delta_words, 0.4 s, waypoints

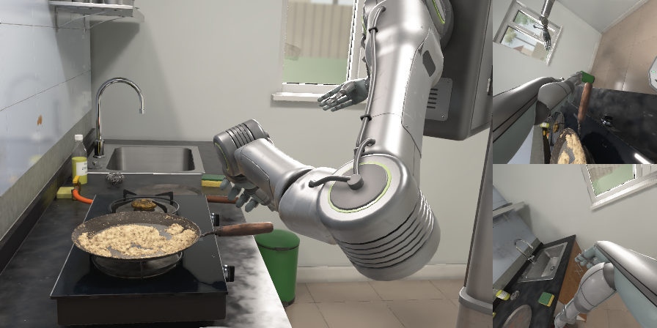R 303 205 1854, -84 53 -9, -6 7 100, 114, tips 18 -13 147, 25 124 148, 5 125 149, -15 125 145, -33 123 122. L -9 353 965, -34 88 32, -44 15 -89, 0, tips 76 -114 95, 28 -96 125, 5 -100 132, -16 -94 126, -38 -82 108. Camera 550, 1 24 97, 100 -5 0

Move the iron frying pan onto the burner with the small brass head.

R right 0 tipaway 0 L right 43 up 5 away 46 tipaway 12 ccw 15 tipright 22i500500500m500500500r500501500l500500501
